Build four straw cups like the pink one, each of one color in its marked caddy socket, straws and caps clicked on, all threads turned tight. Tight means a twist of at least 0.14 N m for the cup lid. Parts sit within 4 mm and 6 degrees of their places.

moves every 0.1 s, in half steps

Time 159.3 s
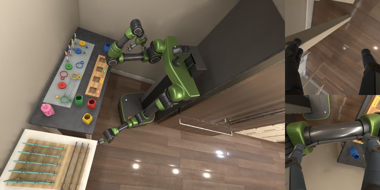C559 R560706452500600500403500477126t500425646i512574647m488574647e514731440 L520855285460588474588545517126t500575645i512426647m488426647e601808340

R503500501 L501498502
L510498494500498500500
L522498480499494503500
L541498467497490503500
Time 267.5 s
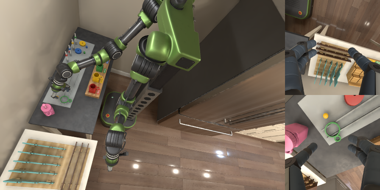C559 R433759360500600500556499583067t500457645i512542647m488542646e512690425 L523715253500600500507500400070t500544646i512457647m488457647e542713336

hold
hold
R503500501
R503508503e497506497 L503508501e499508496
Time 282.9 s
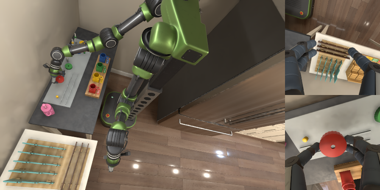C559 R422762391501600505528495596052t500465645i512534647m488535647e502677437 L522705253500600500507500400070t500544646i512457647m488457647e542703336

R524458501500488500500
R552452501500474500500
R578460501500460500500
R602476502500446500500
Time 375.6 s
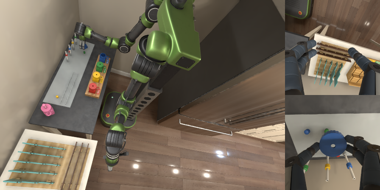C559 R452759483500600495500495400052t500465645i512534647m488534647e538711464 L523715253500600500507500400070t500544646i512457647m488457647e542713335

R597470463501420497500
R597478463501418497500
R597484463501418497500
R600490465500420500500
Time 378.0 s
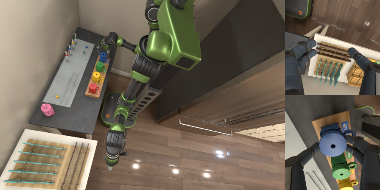C559 R495763472505600497595495471052t500466645i512534647m488534647e595709458 L523715253500600500507500400070t500544646i512457647m488457647e542713335

hold
hold
R503504501500534500500
R503504503500568500500
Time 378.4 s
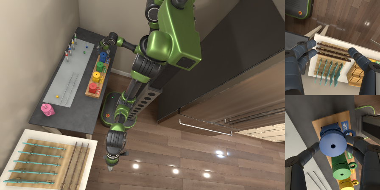C559 R495763472504600497595495470052t500466645i512534647m488534647e595709459 L523715253500600500507500400070t500544646i512457647m488457647e542713335

R503504503500596500500
R503504503500606500500
R503502501500612500500
R503502501502612499500
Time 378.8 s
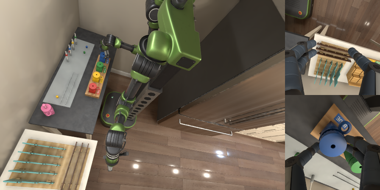C559 R495763472502600495558495419051t500465645i512534646m488534647e591710463 L523715253500600500507500400070t500544646i512457647m488457647e542713335

R503504501502612499500
R503502501502612499500
R503502501499614498500
R503502501499608498500
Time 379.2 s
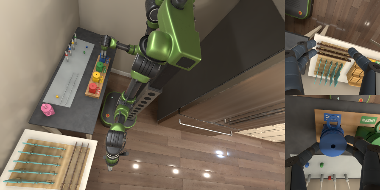C559 R495763472498600495494495400051t500465645i512534646m488534647e581713463 L523715253500600500507500400070t500544646i512457647m488457647e542713335

R503502501499576498500
hold
hold
hold
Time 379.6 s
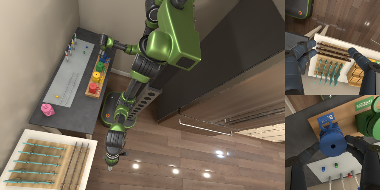C559 R495763472497600496462495408051t500466645i512534646m488534647e576714463 L522715253500600500507500400070t500544646i512457647m488457647e542713335

hold
Rt500504499i500496499m500496499
R501502502500498500500t500499500i500499500m500499500
Rt500499500i500501500m500501500
R503502501500492500500t500498500i500503500m500503500
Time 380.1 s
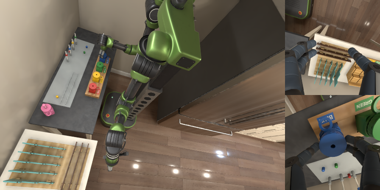C559 R495763472497600495463495407053t500464645i512535646m488535647e576714463 L523715253500600500507500400070t500544646i512457647m488457647e542713335

R503502501500458500500t500497500i500504500m500504500
R501500502500418500500t500497500
R501498502500386500500
R501496502501370502500
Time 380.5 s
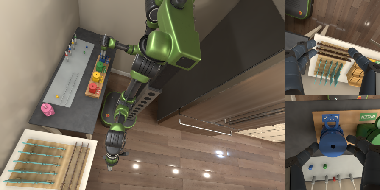C559 R495763472500600495502495400060t500461645i512538646m488538647e582713463 L522715253500600500507500400070t500544646i512457647m488457647e541713335

R501496502501364502500
R500496500501362502500
R500496500501368502500
R500496500499376503500
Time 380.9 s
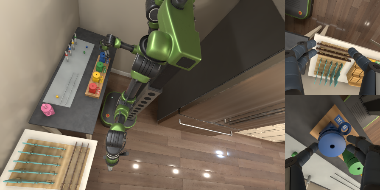C559 R495763472505600496576494435061t500461645i512538646m488539647e592710462 L523715253500600500507500400070t500544646i512457647m488457647e542713335

R499498503499408503500
R497498503501450502500
R499500503501482502500
hold
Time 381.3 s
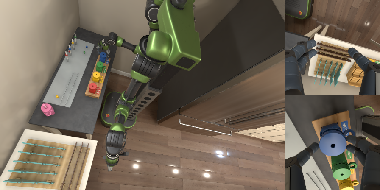C559 R495762472505600498595495470061t500461645i512538646m488539647e595709459 L523715253500600500507500400070t500544646i512457647m488457647e542713335

hold
Rt500502500i500498500m500498500
R503500501500502500500t500505500i500495500m500495500
hold
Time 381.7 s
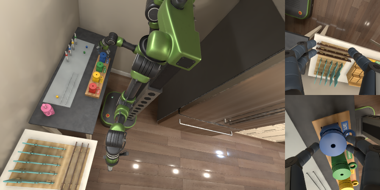C559 R495762472505600498595495470055t500463645i512536646m488536647e595709459 L523715253500600500507500400070t500544646i512457647m488457647e542713335

R503500501500502500500t500505500i500495500m500495500
R503500501500502500500t500499500i500499500m500500499
R503500501500508500500t500503500i500498500m500498500
R503500501500534500500t500507499i500496499m500495499
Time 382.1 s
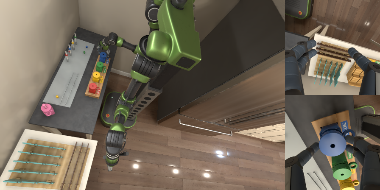C559 R495762472505600498594495467054t500464645i512535646m488535646e595709459 L523715253500600500507500400070t500544646i512457647m488457647e542713335

R501500502499564498500t500510498i500494499m500493499
R501500502499590498500
R501500504500602500500i500493499m500493499
R501500502500608500500t500509499m500492499
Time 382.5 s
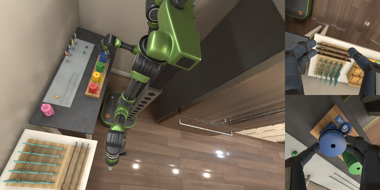C559 R495763472503600495564494423052t500465645i512534646m488535646e592710462 L523715253500600500507500400070t500544646i512457647m488457647e542713335

R501500502500610500500
R501502502500612500500
R503502501502612499500
R503502501501610497500
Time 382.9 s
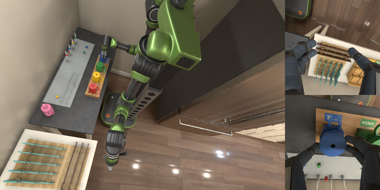C559 R495763472499600495501495400052t500465645i512534646m488534646e583712463 L523715253500600500507500400070t500544646i512457647m488457647e541713335

R503500501499604498500
R503500501499572498500
R503500501500536500500
hold
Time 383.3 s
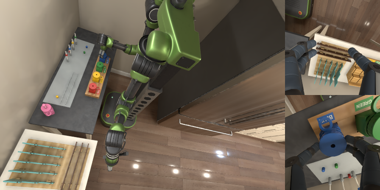C559 R495763472498600495462495408052t500465645i512534646m488534646e576714463 L522715253500600500507500400070t500544646i512457647m488457647e542713335

R503500501500502500500
hold
Rt500507499i500495499m500495499
Rt500502500i500498500m500498500
R501500502500498500500t500499500i500501500m500501500
R501500502500496500500t500498500i500502500m500502500
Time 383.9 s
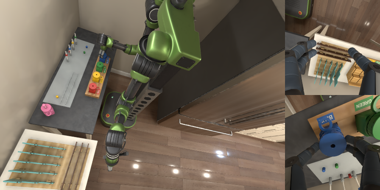C559 R495763472498600495461495408053t500465645i512534646m488535646e576714463 L523715253500600500507500400070t500544646i512457647m488457647e542713335

R503500501500490500500t500497500i500503500m500503500
R502500499498458501500t500497500i500503500m500503500
R500500500498420501500m500502500
R501498502500388500500
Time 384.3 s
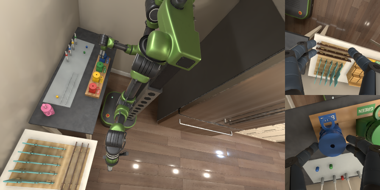C559 R495763472499600494483494402060t500461645i512538646m488538646e579713463 L522715253500600500507500400070t500544646i512457647m488457647e542713335

R501498502501372502500
R503498501501364502500
R503500501499364503500
R503498501499368503500
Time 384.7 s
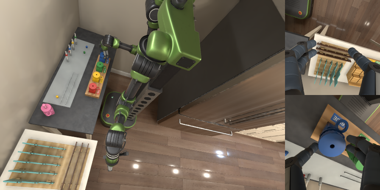C559 R495763472505600495560493420060t500461645i512538646m488538646e589711463 L523715253500600500507500400070t500544646i512457647m488457647e542713335

R500498500500374504500
R498498501501410504500
R497498503501452504500
hold
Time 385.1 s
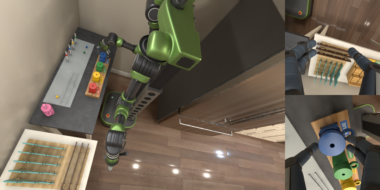C559 R495763472505600498594495467060t500461645i512538646m488538646e595709459 L523715253500600500507500400070t500544646i512457647m488457647e542713335

hold
hold
Rt500503500i500498500m500498500
R503500501500502500500t500505500i500495500m500495500
hold
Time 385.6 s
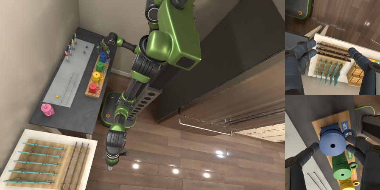C559 R495763472505600498595495468057t500463645i512536646m488537646e595709459 L523715253500600500507500400070t500544646i512457647m488457647e542713335

R503500501500502500500t500505500i500495500m500495500
R503500501500502500500t500501500i500500501m500499500
R503500501500508500500t500504500i500498500m500498500
R503500501500534500500t500507499i500495499m500495499
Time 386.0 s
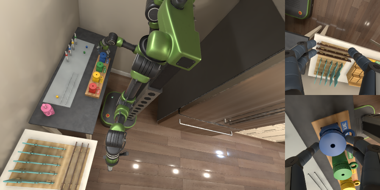C559 R495763472505600498594495466054t500464645i512535647m488535647e595709459 L523715253500600500507500400070t500544646i512457647m488457647e542713335

R503502501500564500500t500509499i500493499m500493499
R501502502500588500500t500509498
R501502502500602500500t500510498i500493499m500493499
R501502502500608500500m500493499
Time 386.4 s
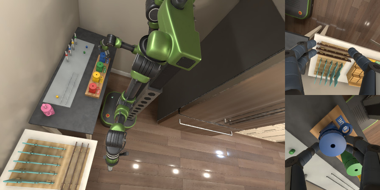C559 R495763472504600496575495434052t500465645i512534646m488534646e592710462 L523715253500600500507500400070t500544646i512457647m488457647e542713335

R501502502500610500500
R501502502500610500500t500509499
R503502501500610500500
R503502501499610498500
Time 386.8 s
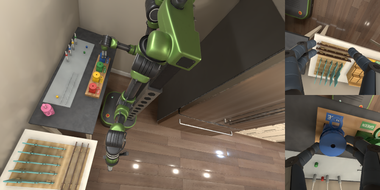C559 R495763472500600494517494402052t500465645i512534646m488534646e583712463 L523715253500600500507500400070t500544646i512457647m488457647e542713335

R503502501499602498500
R503500501499572498500
hold
hold
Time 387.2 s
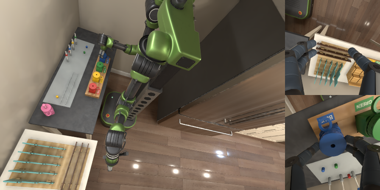C559 R495763472498600495463494407052t500465645i512534646m488534646e576714463 L522715253500600500507500400070t500544646i512457647m488457647e542713335

R501500502500502500500
hold
hold
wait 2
Rt500505500i500497500m500496500
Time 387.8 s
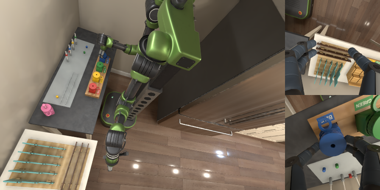C559 R495763472498600495461495408052t500465645i512534646m488534646e575714463 L523715253500600500507500400070t500544646i512457647m488457647e542713335

R503502501500498500500t500501500i500499500m500500501
R503502501500496500500t500499500i500501500m500502500
R503502501500490500500t500497500i500503500m500503500
R501500502500458500500t500496500i500504500m500503500
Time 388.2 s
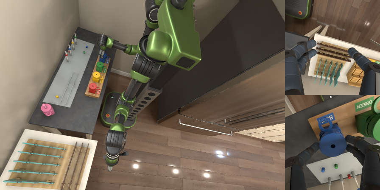C559 R495763472498600495465495407056t500463645i512536647m488537647e576714463 L523715253500600500507500400070t500544646i512457647m488457647e542713335

R500500500498420501500t500497500i500503500m500503500
R501498502498388501500m500501500
R503498501501372502500
R503498501501366502500
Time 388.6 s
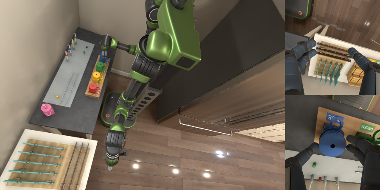C559 R495763472502600494531494405060t500461645i512538647m488538647e584712463 L523715253500600500507500400070t500544646i512457647m488457647e541713335

R502498499501366502500
R501498502499368503500
R499498503500374504500
R499498503500410504500
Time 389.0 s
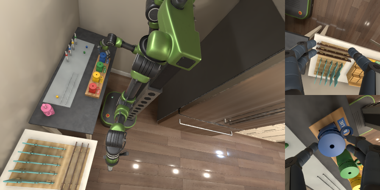C559 R495763472506600497589494456061t500460645i512538647m488538647e593710461 L523715253500600500507500400070t500544646i512457647m488457647e542713335

R499498503501452504500
hold
hold
hold
Rt500503500i500497500m500497500
